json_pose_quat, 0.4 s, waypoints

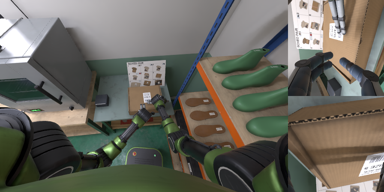R 606 -97 892, 40 17 -90, -17 98 11, 126, tips 0 -104 126, 12 104 128, -12 102 130. L 481 45 999, 81 14 -57, -57 -10 -82, 14, tips 0 16 146, 12 -15 146, -12 -15 147. Base. Camera 102 5 1816, 52 4 -85, 7 -100 0
{"right": {"position": [0.606, -0.097, 0.892], "rotation": [0.211, -0.074, 0.972, 0.071], "gripper": 0.126, "thumb": [0.000, -0.104, 0.126], "index": [0.012, 0.104, 0.128], "middle": [-0.012, 0.102, 0.130]}, "left": {"position": [0.481, 0.045, 0.999], "rotation": [0.353, -0.678, 0.572, -0.298], "gripper": 0.014, "thumb": [0.000, 0.016, 0.146], "index": [0.012, -0.015, 0.146], "middle": [-0.012, -0.015, 0.147]}, "base": [0.000, 0.000, 0.000]}

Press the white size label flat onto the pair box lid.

{"right": {"position": [0.607, -0.098, 0.889], "middle": [-0.012, 0.105, 0.127]}, "left": {"index": [0.012, -0.014, 0.147]}}
